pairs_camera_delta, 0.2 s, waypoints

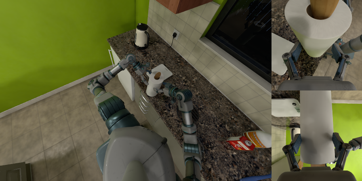R 174 -33 773, -46 -29 84, -81 52 -27, 81. L 111 -83 802, 67 64 36, -51 76 -40, 81. Base. Camera 854, 0 -46 -89

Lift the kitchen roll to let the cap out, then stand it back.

R: position x=+19 y=-6 z=-20 rotation rx=+0.2 ry=-0.7 rz=-0.6 grip=-1 | L: position x=+25 y=-3 z=-20 rotation rx=+0.0 ry=+0.1 rz=+0.4 grip=-1 | base forward=+0 left=+0 turn_left=+0.0
